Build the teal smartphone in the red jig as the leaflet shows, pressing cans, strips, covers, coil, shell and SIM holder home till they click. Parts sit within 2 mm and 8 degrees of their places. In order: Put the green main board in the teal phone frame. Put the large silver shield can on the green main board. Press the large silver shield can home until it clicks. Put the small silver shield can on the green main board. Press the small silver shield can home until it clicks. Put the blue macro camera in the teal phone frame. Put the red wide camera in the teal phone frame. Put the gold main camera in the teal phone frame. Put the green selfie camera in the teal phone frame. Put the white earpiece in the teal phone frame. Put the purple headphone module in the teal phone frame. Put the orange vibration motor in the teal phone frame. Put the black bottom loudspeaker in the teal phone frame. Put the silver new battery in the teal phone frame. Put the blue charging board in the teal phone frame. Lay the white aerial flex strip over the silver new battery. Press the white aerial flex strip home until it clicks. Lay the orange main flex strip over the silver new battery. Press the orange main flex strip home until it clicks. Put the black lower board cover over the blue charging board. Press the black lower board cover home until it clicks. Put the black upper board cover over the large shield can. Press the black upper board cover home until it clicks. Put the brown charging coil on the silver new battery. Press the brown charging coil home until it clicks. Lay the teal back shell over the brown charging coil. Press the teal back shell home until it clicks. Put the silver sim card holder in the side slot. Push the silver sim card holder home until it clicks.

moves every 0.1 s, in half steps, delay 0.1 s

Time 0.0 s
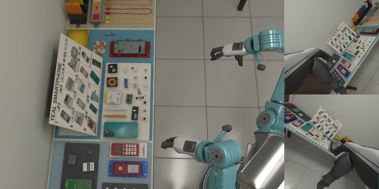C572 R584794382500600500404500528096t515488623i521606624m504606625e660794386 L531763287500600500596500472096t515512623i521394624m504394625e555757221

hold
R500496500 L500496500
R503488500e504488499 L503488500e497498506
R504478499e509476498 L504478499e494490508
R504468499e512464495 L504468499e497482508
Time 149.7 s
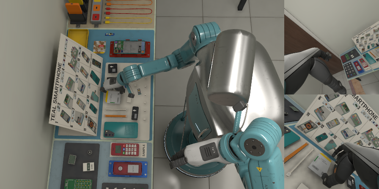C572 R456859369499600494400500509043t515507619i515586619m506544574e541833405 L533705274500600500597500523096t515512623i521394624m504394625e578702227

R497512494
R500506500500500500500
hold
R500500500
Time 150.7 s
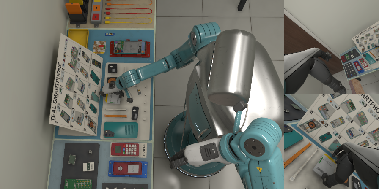C572 R456863367499600495400500509043t515507619i515586619m506544574e542833405 L533705274500600500597500523096t515512623i521394624m504394625e578702227

R501514499
R500508500
hold
hold
Rt500502498i499497496
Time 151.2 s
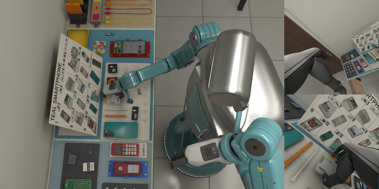C572 R456865367499600495400500510043t515507618i515586619m506544574e542833404 L533705274500600500597500523096t515512623i521394624m504394625e578702227

Rt500505492i500495492
R500506500500500500500t500505492
Rt500504498i501497501
Rt500505504i501490503m500500498
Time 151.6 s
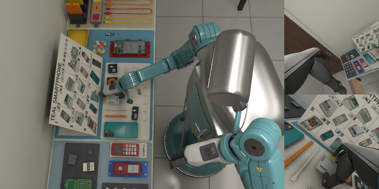C572 R456866367500600495400500509042t516509612i515588614m506544574e542833404 L533705274500600500597500523096t515512623i521394624m504394625e578702227

Rt500508504i501486502m500500497
Rt500510502i501486500m500500497
R503502500t500512499i501487498m500500497
R503498500m500500497
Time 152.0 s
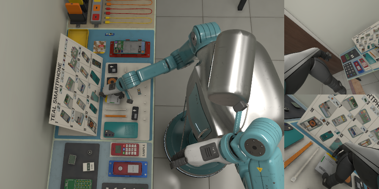C572 R456865367499600494400500510041t515508617i515585617m506544571e542833404 L533705274500600500597500523096t515512623i521394624m504394625e578702227

R503488500m500500497
R500478500m500500497
R499478501
R499484501m500500497
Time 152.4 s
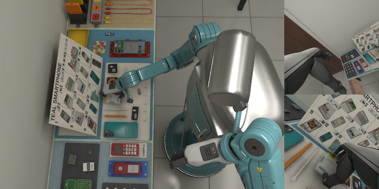C572 R456862367499600494400500509041t515508617i515585617m506544567e541833404 L533705274500600500597500523096t515512623i521394624m504394625e578702227

R500492500
Rm500500497
hold
hold
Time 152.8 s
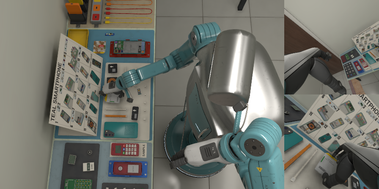C572 R456861367499600495400500510041t515508617i515585617m506544564e541833404 L533705274500600500597500523096t515512623i521394624m504394625e578702227

R501490507m500501499
R505480517
R511476536500498500500
R519478556
